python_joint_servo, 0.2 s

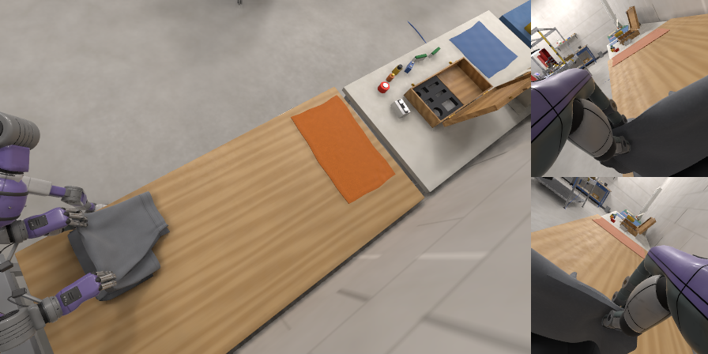R joints 58 52 -25 94 80 -52 -23, 590 -255 986, 27 21 -94, 75 57 34, 3, tips 19 30 125, 21 49 125, 4 48 126, -13 47 121. L joints 114 -11 -106 92 50 -115 137, 469 -98 985, 31 15 -94, -76 -55 -34, 3, tips 11 -31 125, 22 -48 125, 7 -51 127, -13 -50 123. Torso joints 453. Base. Camera 976 -182 1868, 10 32 -94, 99 5 12
right.servo_j([1.011, 0.915, -0.434, 1.635, 1.392, -0.905, -0.405])
right.gripper.move(0.003)
right.move_thumb(0.019, 0.030, 0.125)
right.move_index(0.021, 0.049, 0.125)
right.move_middle(0.004, 0.048, 0.126)
right.move_ring(-0.013, 0.047, 0.121)
left.servo_j([1.986, -0.200, -1.856, 1.613, 0.867, -2.013, 2.384])
left.gripper.move(0.003)
left.move_thumb(0.011, -0.031, 0.125)
left.move_index(0.022, -0.048, 0.125)
left.move_middle(0.007, -0.051, 0.127)
left.move_ring(-0.013, -0.050, 0.123)
torso.move(0.453)
base.move(0.000, 0.000, 0.000)

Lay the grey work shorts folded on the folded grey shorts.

right.servo_j([0.939, 0.948, -0.409, 1.653, 1.427, -0.868, -0.443])
right.gripper.move(0.000)
right.move_thumb(0.019, 0.068, 0.109)
right.move_index(0.019, 0.029, 0.116)
right.move_middle(0.005, 0.037, 0.120)
right.move_ring(-0.013, 0.048, 0.122)
left.servo_j([1.959, -0.230, -1.876, 1.615, 0.857, -2.014, 2.420])
left.gripper.move(0.000)
left.move_thumb(0.019, -0.068, 0.108)
left.move_index(0.018, -0.029, 0.115)
left.move_middle(0.005, -0.037, 0.119)
left.move_ring(-0.012, -0.047, 0.122)
